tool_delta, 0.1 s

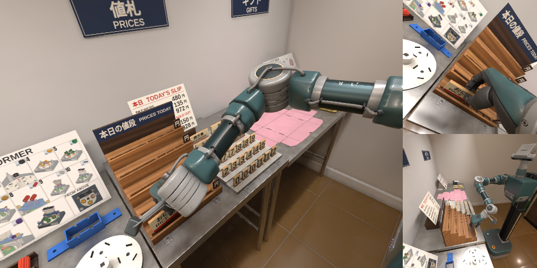R -140 457 328, 0 99 12, -64 -9 76, 3, tips 15 38 124, 24 56 125, 6 57 125, -10 43 56, -22 42 51. Base. Camera 519, -5 54 84, 100 9 0

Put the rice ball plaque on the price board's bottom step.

R505499502500500500497t502515494i498492497m500493496r500500500l501500500 B500500500
